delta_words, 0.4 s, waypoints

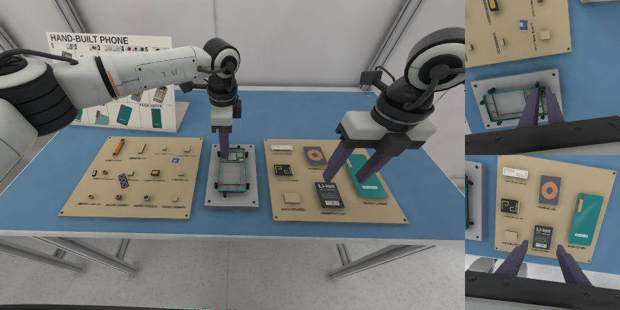R 259 361 243, -1 100 0, 100 1 -2, 66. L -23 417 386, 0 100 0, 2 0 100, 15. Base. Head 2 50. Camera 460, 0 76 65, 100 0 0

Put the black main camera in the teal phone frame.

R right 0 L right 0 open 15 B500500500
